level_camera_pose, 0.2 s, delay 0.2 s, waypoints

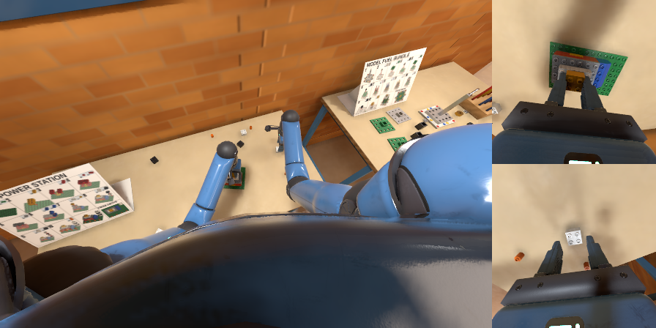R 193 785 495, 0 100 0, 1 0 100, 47. L -70 751 309, 0 100 0, -100 0 6, 30. Base. Camera 1582, 0 90 44, 100 0 0
R548696374500600500501500600047 L483688327500600500400500506030 B500500500

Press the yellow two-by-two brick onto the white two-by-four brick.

L483691327500600500400500505000
